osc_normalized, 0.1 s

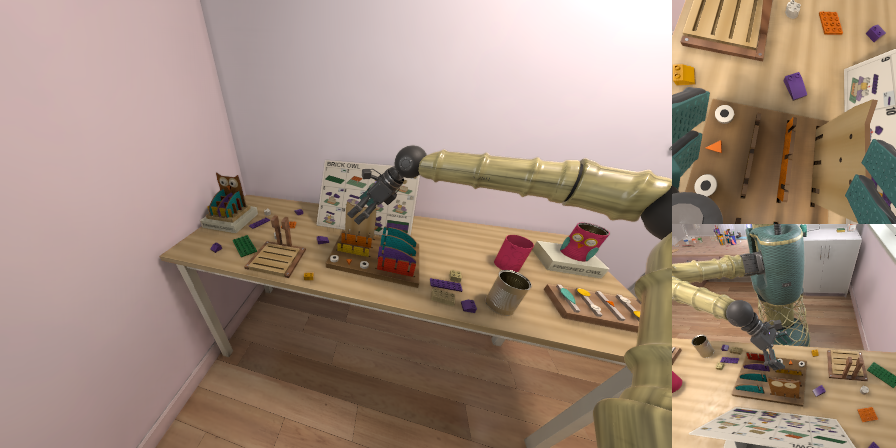R 792 -182 199, 33 51 -79, 86 -51 2, 112. Base. Head -8 33. Camera 139 -13 571, 83 -11 -54, -14 -99 0

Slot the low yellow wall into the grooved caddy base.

[-0.017, 0.029, 0.002, -0.007, 0.007, 0.044, -1.00, 0.000, 0.000, 0.000, 0.000, 0.000]
